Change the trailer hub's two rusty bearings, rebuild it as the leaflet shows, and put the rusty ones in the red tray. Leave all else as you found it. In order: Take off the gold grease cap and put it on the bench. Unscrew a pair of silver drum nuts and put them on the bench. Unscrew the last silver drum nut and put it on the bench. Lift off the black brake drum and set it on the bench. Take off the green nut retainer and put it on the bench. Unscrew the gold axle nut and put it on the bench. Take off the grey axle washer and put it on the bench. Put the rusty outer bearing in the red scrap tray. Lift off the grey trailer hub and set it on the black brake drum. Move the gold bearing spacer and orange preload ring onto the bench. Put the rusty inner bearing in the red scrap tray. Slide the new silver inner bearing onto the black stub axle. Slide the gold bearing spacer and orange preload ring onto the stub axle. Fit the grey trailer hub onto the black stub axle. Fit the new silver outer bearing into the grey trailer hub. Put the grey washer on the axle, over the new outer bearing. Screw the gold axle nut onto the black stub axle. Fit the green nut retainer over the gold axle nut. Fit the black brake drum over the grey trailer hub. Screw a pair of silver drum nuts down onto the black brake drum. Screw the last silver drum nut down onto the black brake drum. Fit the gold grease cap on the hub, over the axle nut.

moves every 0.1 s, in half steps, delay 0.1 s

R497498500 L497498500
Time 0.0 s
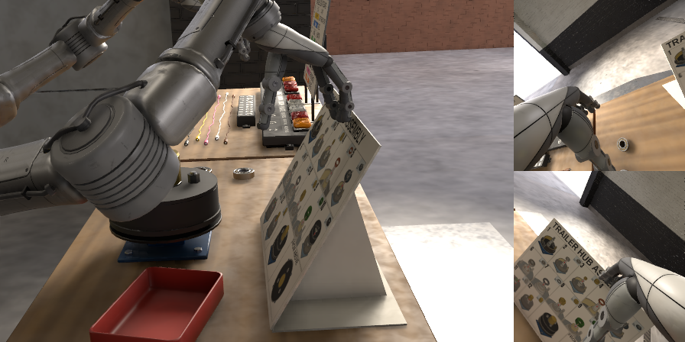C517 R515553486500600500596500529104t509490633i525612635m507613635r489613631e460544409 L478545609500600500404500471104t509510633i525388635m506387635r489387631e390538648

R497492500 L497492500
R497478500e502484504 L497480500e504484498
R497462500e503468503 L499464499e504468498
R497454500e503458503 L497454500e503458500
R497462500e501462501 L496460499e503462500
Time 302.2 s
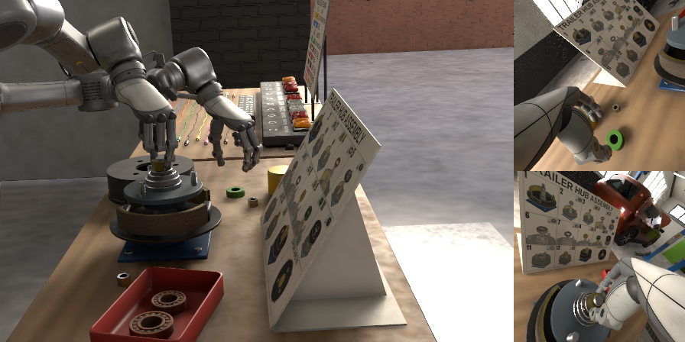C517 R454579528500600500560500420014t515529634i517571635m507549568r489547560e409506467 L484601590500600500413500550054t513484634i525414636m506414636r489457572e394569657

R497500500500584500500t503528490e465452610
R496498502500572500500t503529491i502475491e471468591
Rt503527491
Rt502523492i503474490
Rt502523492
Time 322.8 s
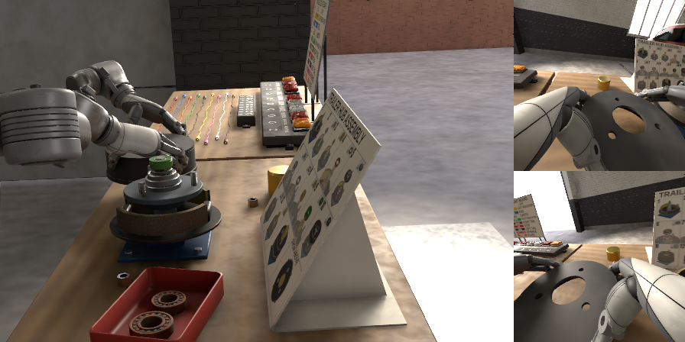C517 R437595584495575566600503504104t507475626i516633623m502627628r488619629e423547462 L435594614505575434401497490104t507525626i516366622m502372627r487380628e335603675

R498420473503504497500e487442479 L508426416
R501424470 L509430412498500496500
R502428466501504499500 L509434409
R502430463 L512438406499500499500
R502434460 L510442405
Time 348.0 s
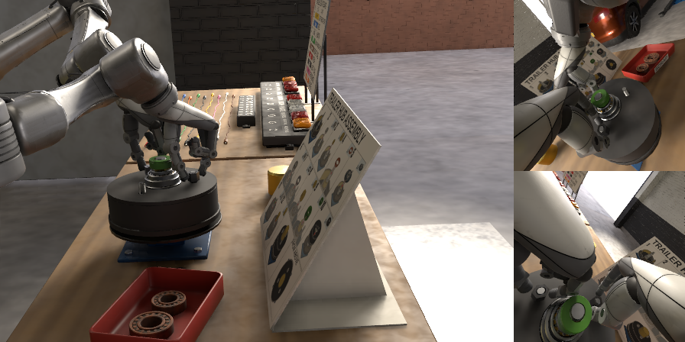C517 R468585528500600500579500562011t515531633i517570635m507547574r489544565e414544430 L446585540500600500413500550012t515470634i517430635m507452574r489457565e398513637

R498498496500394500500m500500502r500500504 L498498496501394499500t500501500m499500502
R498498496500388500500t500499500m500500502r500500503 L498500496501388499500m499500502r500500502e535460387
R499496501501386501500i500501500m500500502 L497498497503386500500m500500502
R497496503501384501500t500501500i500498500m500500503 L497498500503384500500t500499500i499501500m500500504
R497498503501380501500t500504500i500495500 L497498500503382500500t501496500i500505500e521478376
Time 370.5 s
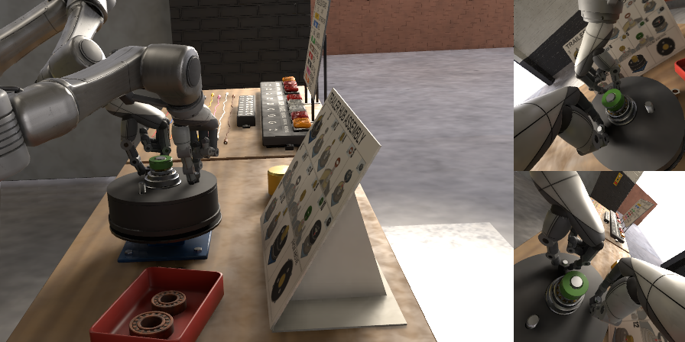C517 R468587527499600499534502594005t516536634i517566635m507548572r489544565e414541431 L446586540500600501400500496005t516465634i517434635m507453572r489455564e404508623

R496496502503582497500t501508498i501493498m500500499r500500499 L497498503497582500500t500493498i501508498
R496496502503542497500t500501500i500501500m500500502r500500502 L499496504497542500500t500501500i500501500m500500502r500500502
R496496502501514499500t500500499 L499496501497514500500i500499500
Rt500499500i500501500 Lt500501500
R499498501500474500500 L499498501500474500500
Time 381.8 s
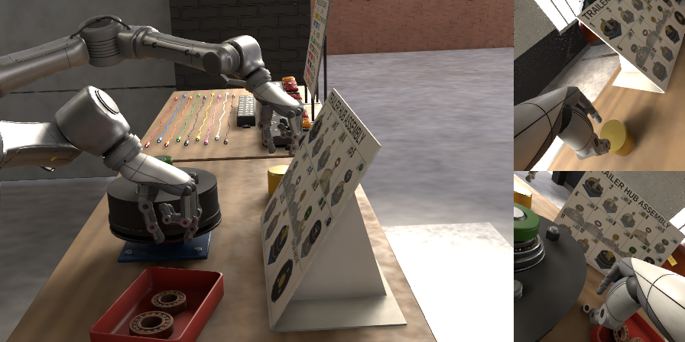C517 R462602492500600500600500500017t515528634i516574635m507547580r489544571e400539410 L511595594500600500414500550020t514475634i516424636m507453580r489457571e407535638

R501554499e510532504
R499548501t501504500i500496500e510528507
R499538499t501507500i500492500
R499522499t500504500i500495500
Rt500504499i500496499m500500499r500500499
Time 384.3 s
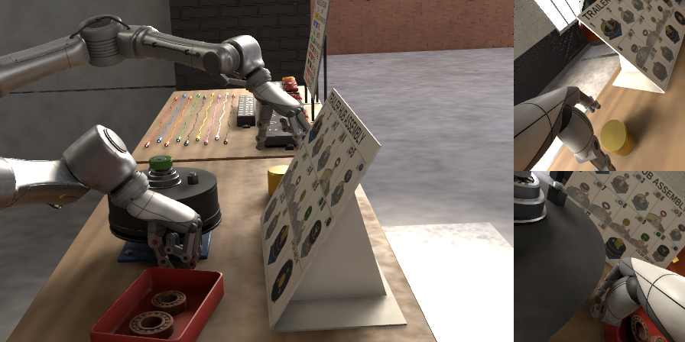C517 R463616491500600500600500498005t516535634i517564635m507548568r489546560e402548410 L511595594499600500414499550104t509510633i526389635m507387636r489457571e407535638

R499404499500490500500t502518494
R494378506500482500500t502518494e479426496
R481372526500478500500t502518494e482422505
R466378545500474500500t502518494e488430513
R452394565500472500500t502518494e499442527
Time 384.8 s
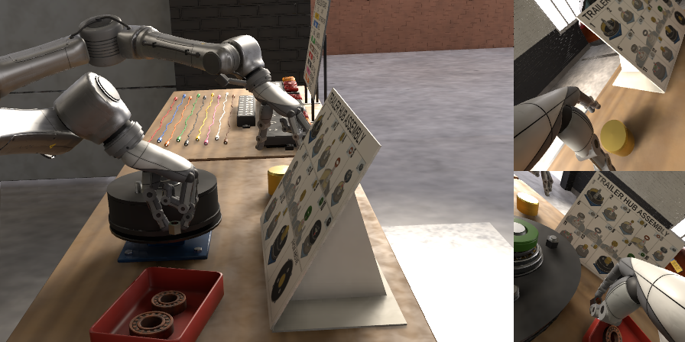C517 R462592492500600500600500509005t516535634i517564635m507548568r489546560e397533409 L511595594499600500414499550104t509510633i526389635m507387636r489457571e407535638

R444412579500470500500t502518494e507450534 Lt500498501i500499500m500502500
R440438586500470500500t502518494 Lt501495501i500503500m500505500
R443462581499472501500t502518494
R455490562500480503500t502518494 Lt501495500i500504500m500504500
R470510538501490501500t502518494 L499498499500498500500t501496500i500504500m500504500
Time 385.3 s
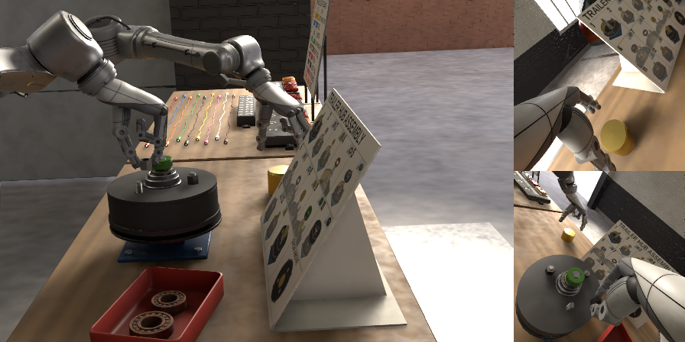C517 R449573512500600500594500534005t516535634i517564635m507548568r489546560e399521416 L511595594499600500414499550098t509506634i526392636m507391636r489457571e407535638

R485514516t502518494 Lt501496500i500504500m500504500
R493506504500498500500t502518494 Li500501500m500501500
Rt502518494 Lt500490501i500505501m500505500r500499498
Rt502518494 Lt499500500i500499500m499500500r501500500
Rt502518494 Lt500492501i500504501m500504500r500500499
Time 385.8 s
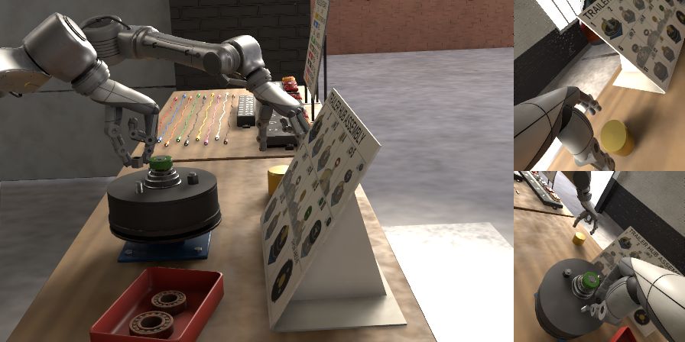C517 R445575517500600499592500538005t516535634i517564635m507548568r489546560e401522419 L511595594499600500413499550087t510499634i526397636m507396636r489457571e407535638

Rt502518494 Lt499505499i500498499m500499500r500500501
Rt502518494
Rt502518494 Li500498499r500500501
R499504499t502518494
R496516499t502518494
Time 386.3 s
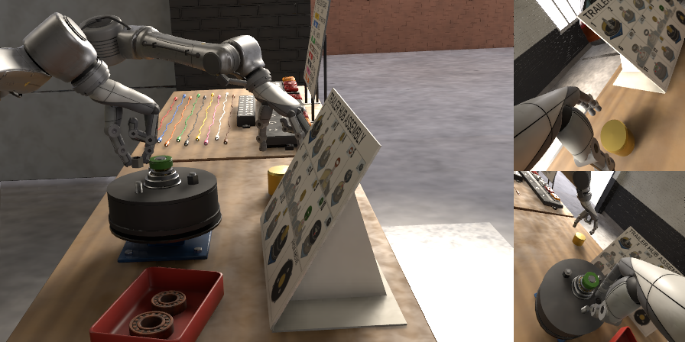C517 R445575517500600500592500538005t516535634i517564635m507548568r489546560e401522419 L511595594499600500413499550088t510501634i526397635m507397636r489456571e407535638

R494526500t502518494
R494526500t502518494
R497524500t502518494
R497522500t502518494
R499516499t502518494
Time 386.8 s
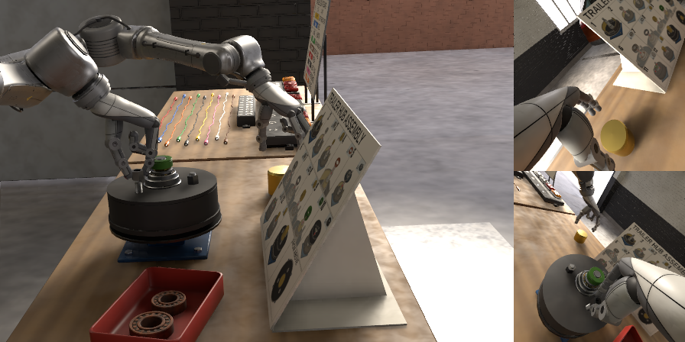C517 R445581517500600499592501538005t516535634i517564635m507548568r489546560e402525419 L511595594499600500413499550088t510501634i526397635m507397636r489457571e407535638

Rt502518494
Rt502519494
Rt502519494
R497500500t502519494
Rt502519494
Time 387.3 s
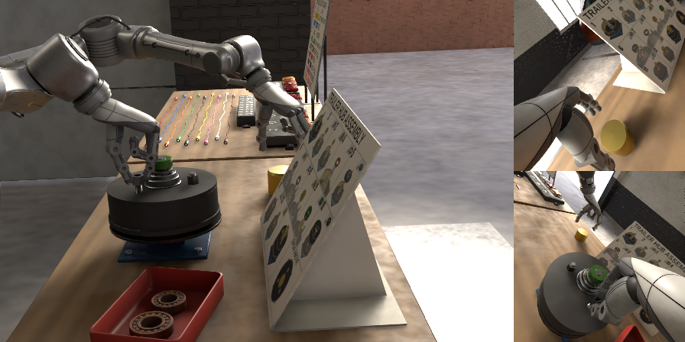C517 R445582517500600500592500538005t516535634i517564635m507548568r489546560e403527419 L511595594499600500413499550088t510501634i526397635m507397636r489457571e407535638

Rt502519494
Rt502519494
Rt502519494
R499508499t502519494
R499518499500508500500t502519494
R497516500501546501500t502519494e521496533
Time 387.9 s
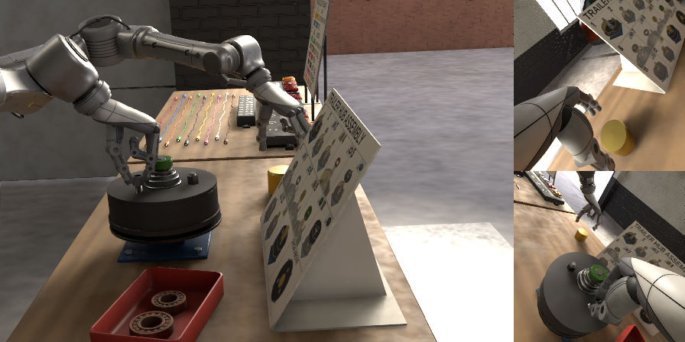C517 R445583517500600500592500538005t516535634i517564635m507548568r489546560e403527419 L511595594499600500413499550088t510501634i526397635m507397636r489457571e407535638

R497506500500588500500t502519494e534476571
R496500502499612499500t502519494i503483494
R497500503499618499500t502519494e540468615
R497500503497620500500t502518494e527450622
R497500503497620500500t502518494e502414634
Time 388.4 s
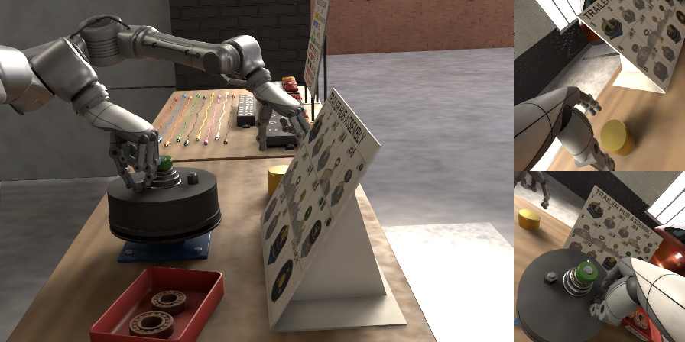C517 R445585517499600501595501468005t516535634i517565635m507548568r489546560e410522436 L511595594499600500413499550088t510501634i526397635m507397636r489457571e407535638

R496500502497620500500t502518494e477388643
R496500502497612500500t501514496i502486496e463394641
R497498503497574500500t500504499i500495499e473438598
R497498503500532500500t500499500i500499500
R497500500500508500500i500499499
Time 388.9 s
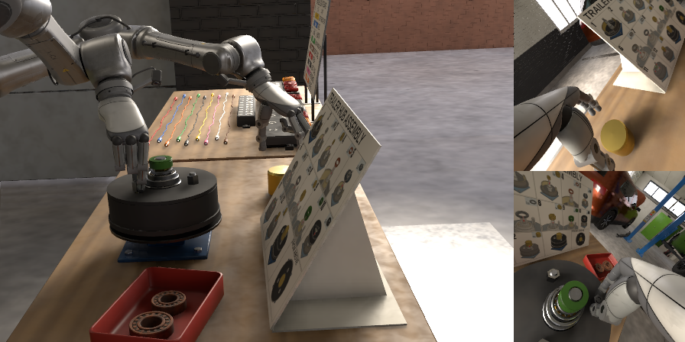C517 R445585517500600500531500405005t516537634i517567636m507548568r489546560e406500466 L511595594499600500413500550088t510501634i526397635m507397636r489457571e407535638

R496500499500494500500t500497500
R497498500500454500500i500499499
R499498499500412500500t499496500i500501499
R496498496500388500500t499495500i500504499m500499503r500499503e490506405
R496498496503382500500m500500505r500498506
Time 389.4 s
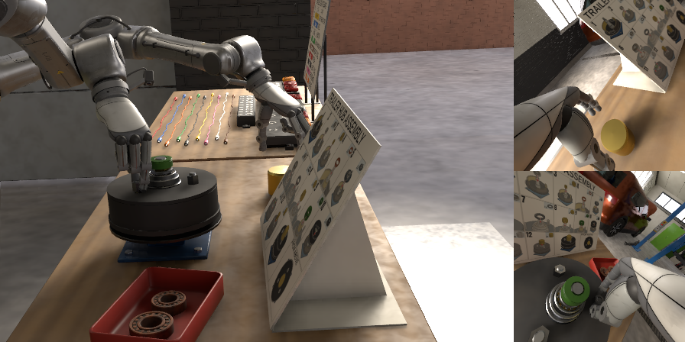C517 R445585517500600500555500416010t516533634i516570636m507548568r489546560e405500461 L511595594499600500413499550088t510501634i526397635m507397636r489457571e407535638

R497498497503380500500m500497506r500497507
R498498496503382500500t500502500i500499500m499499510r500498508e480540373
R498498496503382500500t500504500i500494500
R497498494503388500500i501491500e470542395
R498498496504426498500t500504500i500496500
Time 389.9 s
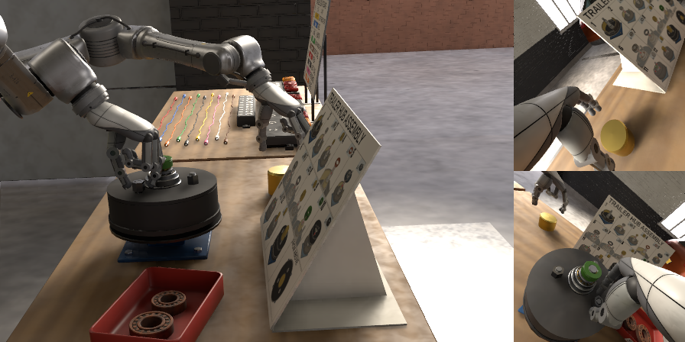C517 R445585517499600499600501505011t515531634i516572635m507546579r489543570e400506432 L511595594499600500413499550088t510501634i526397635m507397636r489457571e407535638

R498498496504470498500t500498500i500496500
R499498499503494500500t500505499i500495499m500501499
R500498500500506500500t501512496i502488496m500500497r500501497
R499498499500546500500t502518494i503483493m500500496r500500497
R497498500501588501500t502518495i503484494r500500497e526472577
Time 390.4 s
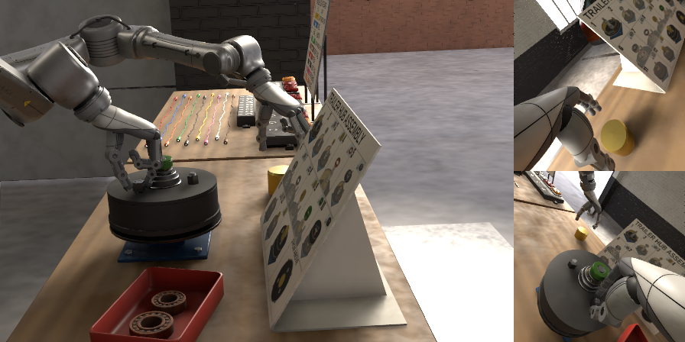C517 R445585517500600500593500537008t516533634i517566635m506547579r489543570e397509424 L511595594499600500413499550088t510501634i526397635m507397636r489457571e407535638

R497498500500612500500t501517495i502484494m500500497r500500497
R497498500499618499500t501517495m500500497r500500497
R499498501497620500500t501517495m500500497r500500497e525468631
R497498500497620500500t501517495m500500497r500501497
R497498500497620500500t501517495m500500497r500501497
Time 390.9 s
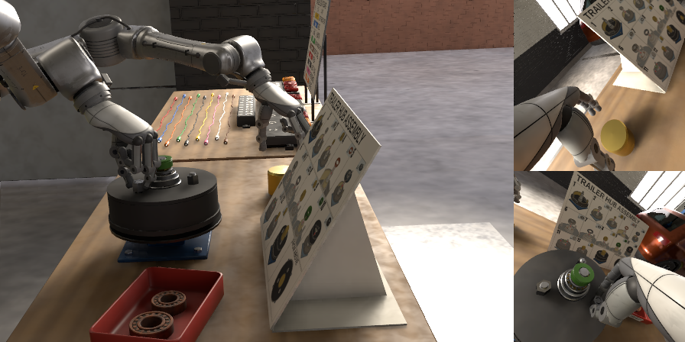C517 R445586517499600502586501449006t516534634i517566635m507547574r489543565e403502447 L511595594499600500413499550088t510501634i526397635m507397636r489457571e407535638

R497498500497612500500t501513496i502488496r500500498
R497498500497574500500t500504499i501496499m500500501r500499501
R497498500497532500500t500499500i500499500r500499502
Ri500500499
R497498497500494500500t500498500i500500499e499498504
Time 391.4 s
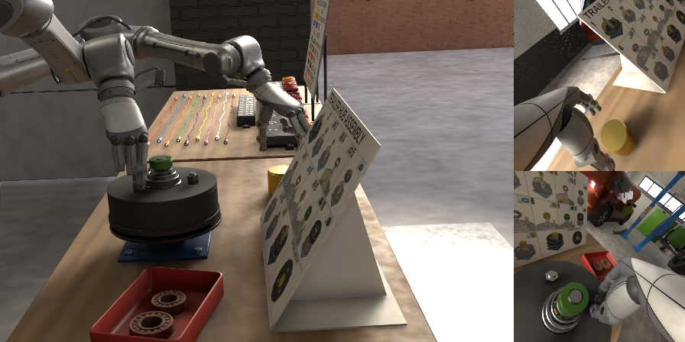C517 R445585517500600500528500404007t516534634i517568635m507547573r489543564e406500466 L511595594499600500413499550088t510501634i526397635m507397636r489457571e407535638

R499498499500456500500
R499498499500412500500t500497500i500501500
R497498497500388500500
R496498496501382501500e489518390
R497500497503380500500i500501500m500500502r500500502
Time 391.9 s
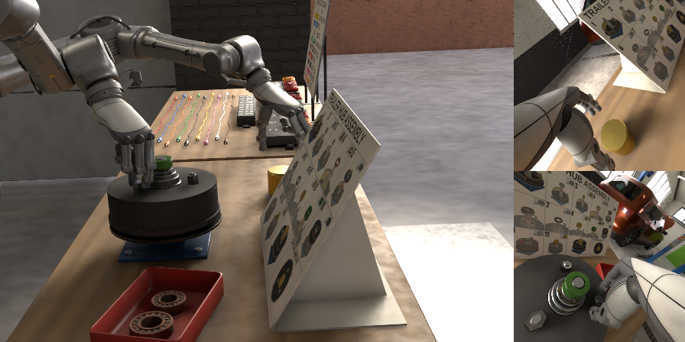C517 R445585517500600500570500429011t515531634i517569634m507547573r489543565e404500456 L511595594499600500413499550088t510501634i526397635m507397636r489457571e407535638

R496500499503380500500t500501501i499502501m500500507r500500507e480540373
R497500497503380500500t500504501i499498501
R497498497503388500500e472544393
R498496496504426498500t501506500i500495500
R497498497504468498500t500503499
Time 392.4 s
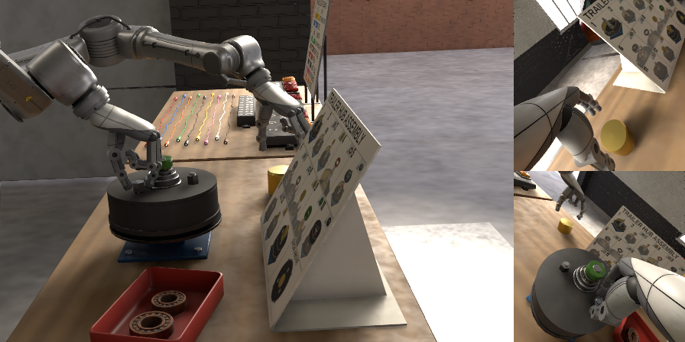C517 R445586517499600499597501524009t516533635i516569636m507547580r489543571e399508427 L511595594499600500413499549088t510501634i526397635m507397636r489457571e407535638

R497498500503492500500t501509498i501492498m500500499r500500498
R500498500501506501500t501515495i502486495m500500496r500500497
R499498499500546500500t502519493i503482493r500500497
R497498500500588500500t502519494m500500497r500500497e527472576
R499498501500612500500t502519494i503483494m500500497r500500497
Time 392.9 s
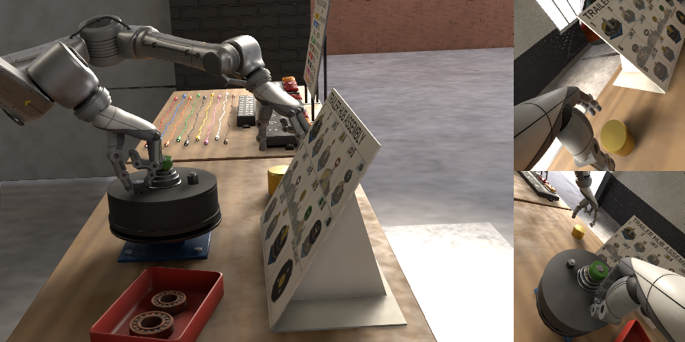C517 R445585516499600500596501526005t516535634i517565635m507547577r489543569e398509426 L511595594499600500413499550088t510501634i526397635m507397636r489457571e407535638

R499498501499618499500t502519494m500500497r500500497e529460624
R499498501499620499500t502519494m500500497r500500497
R499498501497620500500t502519493m500500497r500501497e519476625
R499498501497620500500t502519493m500500497r500501497
R497498500497610500500t501515496i502487496r500500498
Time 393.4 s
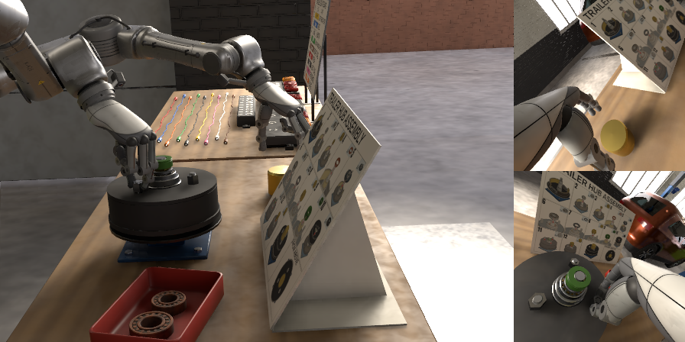C517 R445586516500600502580501440005t516535634i517565635m507547573r489543565e404501453 L511595594499600500413499550088t510501634i526397635m507397636r489457571e407535638

R497498500497572500500t500505499i500496499m500500501r500499501e506498569
R497498500497532500500t500499500i500500499m500500502r500499502
Rt500499500i500500499
Rt500499500i500500499
Rt500499500
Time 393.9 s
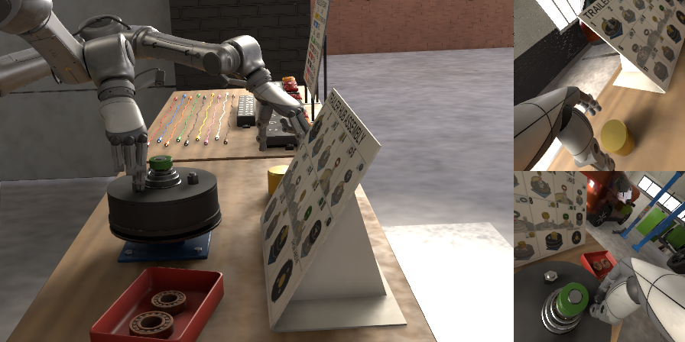C517 R445586517500600500528500404007t516534634i517568635m507548573r489543564e405499467 L511595594499600500413499550088t510501634i526397635m507397636r489457571e407535638

Rt499496500i500502500
Rt499494500i500505501m500500502r500500502
Rt499495500i499506501m500499504r500500504
R499498499i500503501r500500505
R499498499500468500500m500499504r500500504e497498483
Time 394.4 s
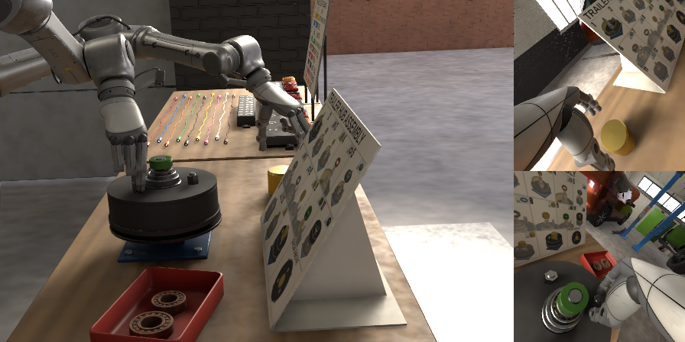C517 R445586517500600500528500404015t515529634i516573636m507547576r489543567e405499467 L511595594499600500413499550088t510501634i526397635m507397636r489457571e407535638

R499498499500422500500i500499500r500500503
R497498497500390500500m499500502
R496498496501382501500m499501502e489514393
R496498496503382500500
R497498497503382500500t500501500i499498500e483536376
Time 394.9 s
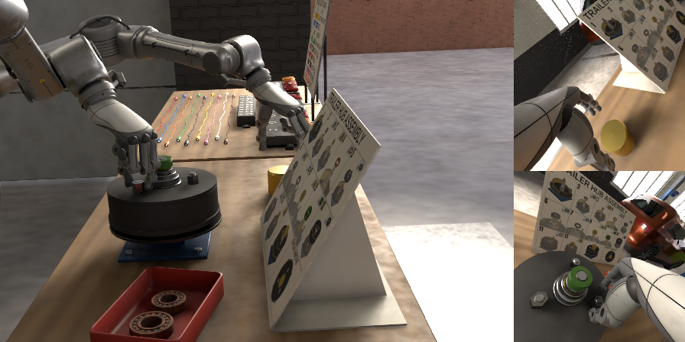C517 R445585517499600499586501449015t515528634i517573636m506547580r489543571e403499453 L511595594499600500413499550088t510501634i526397635m507397636r489457571e407535638

R497500497501380499500t501505500i500494500
R497500497501382499500i500493500e474546385
R496498496504414498500t501505500i501493500
R497496497504456498500t500501500i500497499
R499498499503486500500t500507498i501491497m500500499r500500499
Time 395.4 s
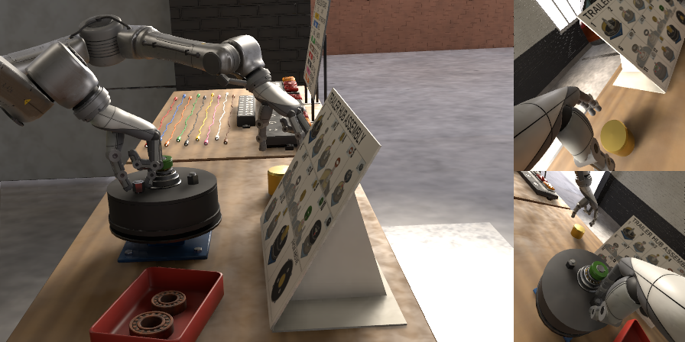C517 R445585517500600499594500535009t516532635i517567636m506547580r489543571e398508426 L511595594499600500413499550088t510501634i526397635m507397636r489457571e407535638

Rt501514496i502485495m500500496r500500497
R499498499501532501500t502519494i503482493
R497498497501578501500t502517494i503484494r500500497e523476566
R497498500500610500500t501513496i502487496m500500497r500500497
R496498502499618499500t501514496i502485495m500500497r500500497e529460624
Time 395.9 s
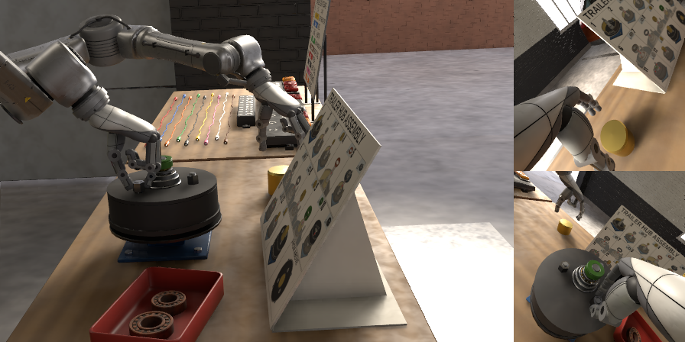C517 R445586516499600501600501505006t516534634i517565635m506547577r489543567e399507429 L511595594499600500413499550088t510501634i526397635m507397636r489457571e407535638

R497498500499618499500t501517495i502483494m500500497r500501497
R497498500497620500500t501518495i503482494m500500497r500501497e519474628
R497498500497620500500t501518495m500500497r500501497
R496498502496618502500t501516495i503484494
R496498502497586500500t500507498i501493498m500500499r500500499
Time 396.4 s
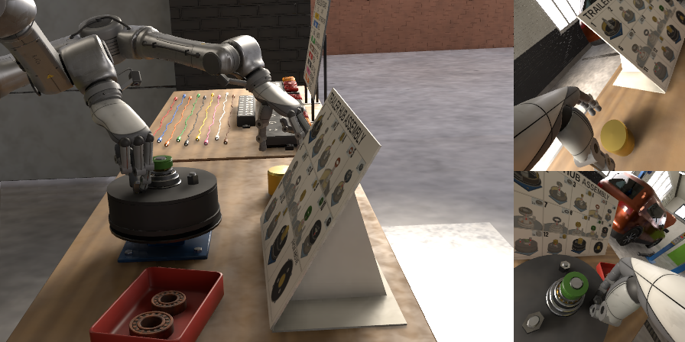C517 R445586516500600502554501416006t516534634i517565636m507548572r489544563e404499458 L511595594499600500413500550088t510501634i526397635m507397636r489457571e407535638

R497498503497542500500t500499500i500500499m500500502r500500502
R497498500
Rt500498500i500499500
R497498500500468500500i500499500
R499498499500422500500t500498500i499500500e493498446
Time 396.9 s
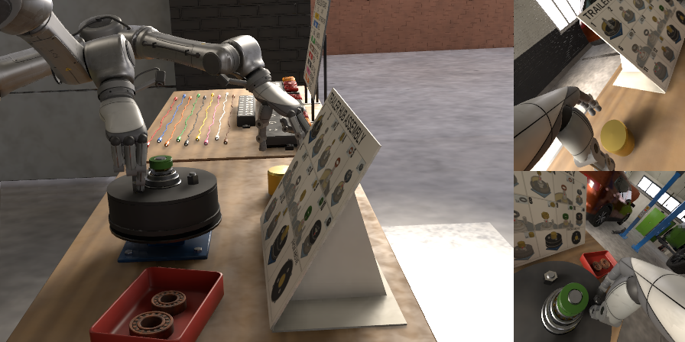C517 R445586517500600500529500404009t516533634i517568636m507548574r489544564e405499467 L511595594499600500413499550088t510501634i526397635m507397636r489457571e407535638

R497498497500392500500t499496500i499502499
R496498496500382500500t500497500i500503499
R497498497503380500500i500503499e487526383
R497500497503380500500t500501500i500501500m500499507r500499505
R497498497503380500500t501505500i500497500r500499507
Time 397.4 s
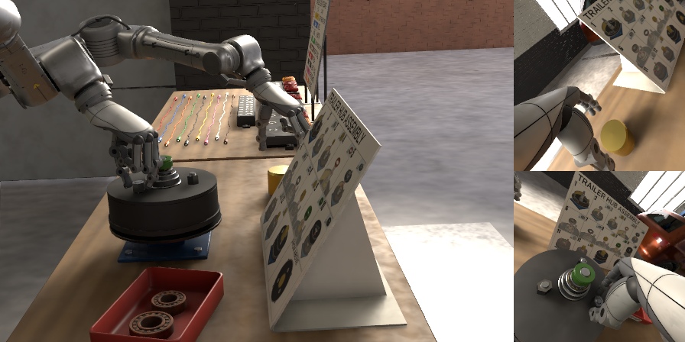C517 R445586517499600499595500468014t515529634i517571635m507548574r489544564e402501446 L511595594499600500413499550088t510501634i526397635m507397636r489457571e407535638

R497498497503382500500i500497500e473548386
R498498496503414500500t501504500i500496500
R497498497504458498500t501503500i500497500
R499498499503488500500t500499500i500497500
Rt500504499i500496499m500500499
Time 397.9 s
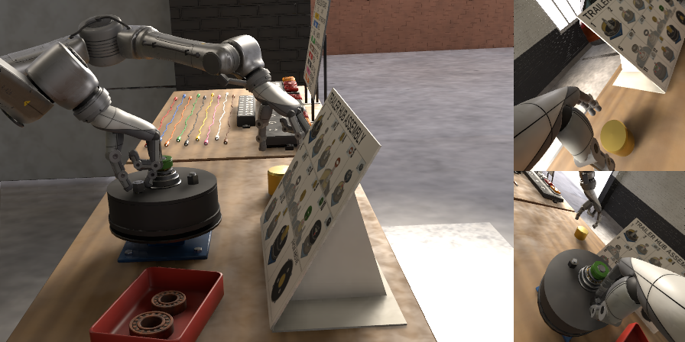C517 R445586517500600500593500538008t516534634i516568635m507547580r489543571e397509424 L511595594499600500413499550088t510501634i526397635m507397636r489457571e407535638

R499498499501532501500t501511497i502490497m500500497r500500497
R499500499500578500500t501516495i502486495m500500496e524478564
R499498501500608500500t501516495r500500497
R497498503499618499500t501516495i502486495m500500497r500500497e529460624
R499498501499620499500t501517494m500500497r500500497
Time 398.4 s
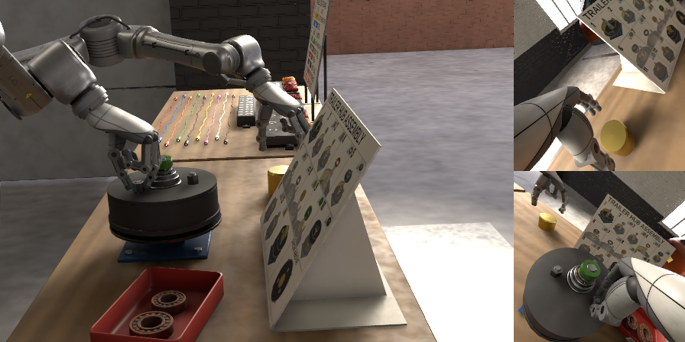C517 R445586516499600501599502484005t516535634i517566635m507547577r489543568e400505434 L511595594499600500413499550088t510501634i526397635m507397636r489457571e407535638

R499498501496620499500t501517494i502485495m500500497r500500497
R499498501497620500500t501517494m500500497r500501497e519486623
R499498501497618500500t501516495i502487495
R499496501497586500500t500507498i501494498m500500499r500500499
R499496501497542500500t500499500i500499500m500500502r500499502
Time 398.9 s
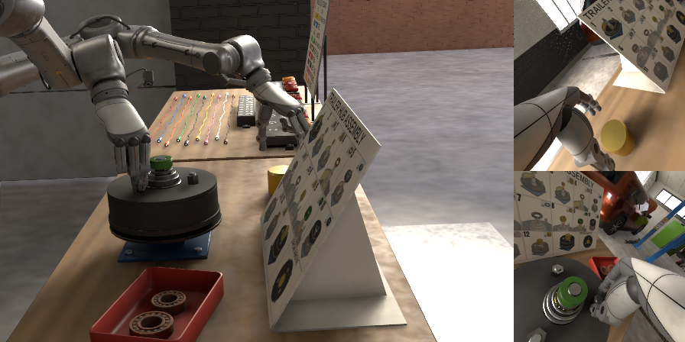C517 R445586516500600502545501411004t516536633i517566635m507547573r489544564e405499462 L511595594499600500413500550088t510501634i526397635m507397636r489457571e407535638

R499498499497514500500i500499500m500500502
Rt500498500i500499500
R497498500500468500500t500499500i500500499 L496496499
R497498500500422500500t500498500i500501499
R497498497501392499500t499497500i500501499e492504412
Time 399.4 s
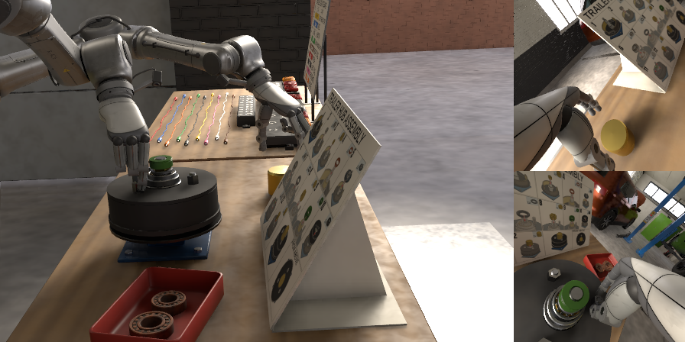C517 R445586517500600500541500409008t516534634i516569635m507547574r489543566e405500466 L511595594499600500413499550088t510501634i526397635m507397636r489457571e407535638

R496498496501382499500
R497498497503380500500
R497500497501382501500t500499501i500504501m500500506r500500506e481538377
R497500497503382500500t501503501i500500501
R497498497503382500500e470544386
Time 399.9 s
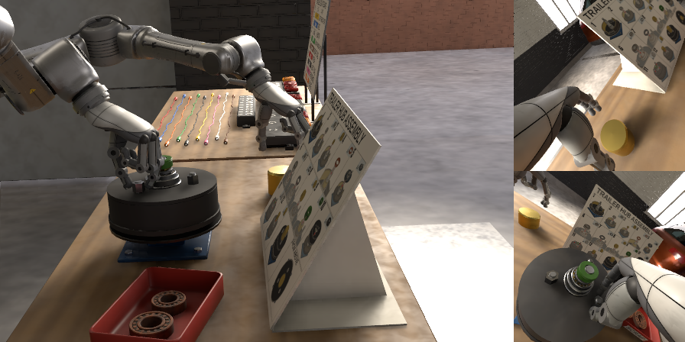C517 R445586517499600499599501489012t515531634i517571635m507547578r489543569e402503440 L511595594499600500413499550088t510501634i526397635m507397636r489457571e407535638

R498496496504414498500t501505500i500497500
R498496496504458498500t500501500i500496500
Ri500496500
Ri500496500
Rt501506498i500497499
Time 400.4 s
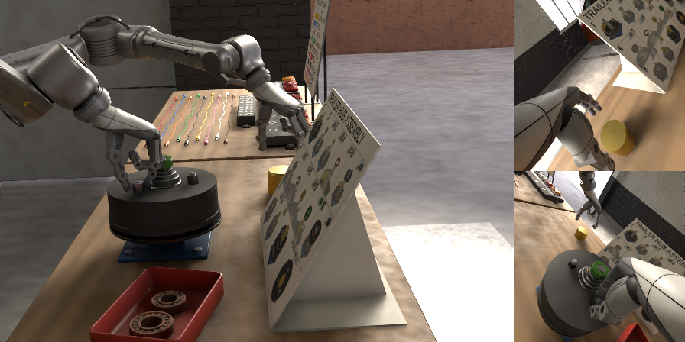C517 R445586517500600500593500538009t516533635i517568635m507547580r489543571e397509424 L511595594499600500413499550088t510501634i526397635m507397636r489457571e407535638

Rt501514496i501491497m500500497r500500497
R499500499t502521494i502485495
R500500497t502521493i503484494m500500496r500500497
Rt502520494m500500497r500500497
Rt502519494m500500497r500500497
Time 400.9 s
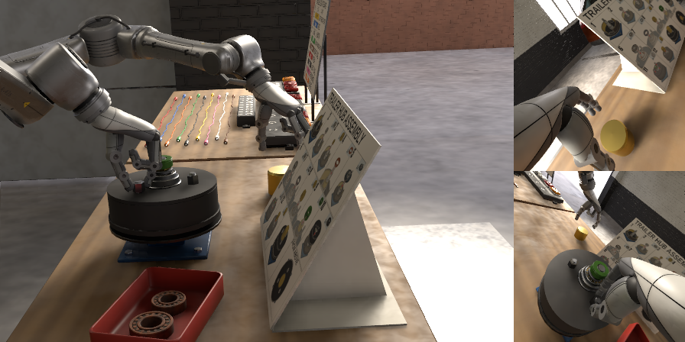C517 R445586516500600500593500537005t516535634i517566635m507547577r489543568e397510423 L511595594499600500413499550088t510501634i526397635m507397636r489457571e407535638

Rt502519494m500500497r500500497
Rt502520494i502485495m500500497r500501497
R499498499500514500500t502520494m500500497r500501497
R499500499500556500500t502520494m500500497r500501497
R500500500500596500500t502519494m500500497r500501497e529468588
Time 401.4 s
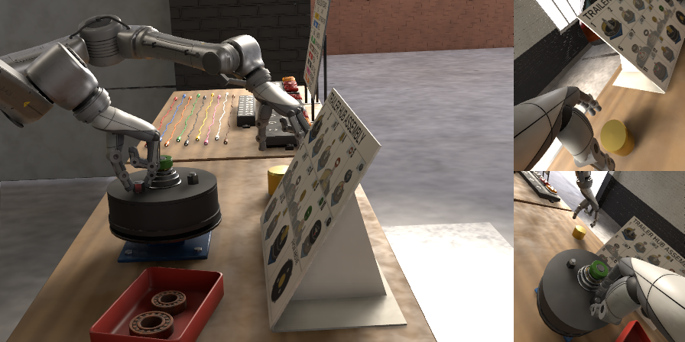C517 R445586516499600501595500530005t516535634i517566635m507548572r489544563e397510424 L511595594499600500413499550088t510501634i526397635m507397636r489457571e407535638

R499500501497614500500t502519493m500500497
R499500501497618500500t502519494m500500497r500501498e527460628
R500500500497618500500t502519493m500501498r500502499
R499498499497618500500t502519494
R499500499497618500500t502519494e517494613
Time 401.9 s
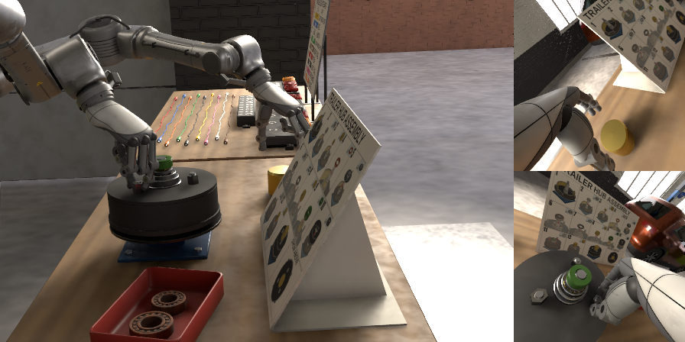C517 R445586516499600502577502436005t516535634i517566635m508548568r489546560e403501449 L511595594499600500413499550088t510501634i526397635m507397636r489457571e407535638

R499500499497604500500t501512496i502490497
R499498499497564500500t500503499i500498499r500499500
R499498499497526500500t500499500i500501500
hold
R499500499500488500500t500499500
